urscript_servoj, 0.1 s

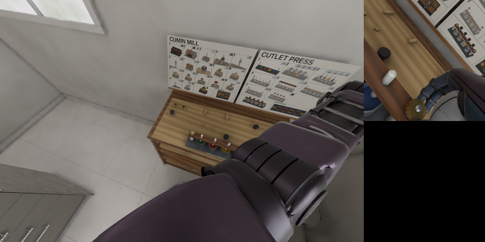R joints -29 93 -74 107 130 56 -5, 93 -490 121, 0 -1 -100, 79 -61 0, 17, tips 12 24 104, 20 56 105, 5 50 103, -9 36 47, -18 35 43. Torso joints 917. Base. Head -30 57. Camera 106 -41 765, 47 -27 -84, -50 -87 0
servoj([-0.5102, 1.6180, -1.2884, 1.8648, 2.2709, 0.9836, -0.0824])
rq_move(202)
set_thumb([0.012, 0.024, 0.104])
set_index([0.020, 0.056, 0.105])
set_middle([0.005, 0.050, 0.103])
set_ring([-0.009, 0.036, 0.047])
set_little([-0.018, 0.035, 0.043])
set_torso([0.917])
set_base([0.000, 0.000, 0.0000])
set_head([-0.5204, 0.9994])

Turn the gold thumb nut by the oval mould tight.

servoj([-0.5054, 1.6201, -1.2822, 1.8776, 2.2828, 0.9829, -0.0926])
rq_move(249)
set_thumb([0.016, 0.031, 0.102])
set_index([0.019, 0.052, 0.104])
set_middle([0.005, 0.049, 0.103])
set_ring([-0.009, 0.035, 0.047])
set_base([0.000, 0.000, 0.0003])
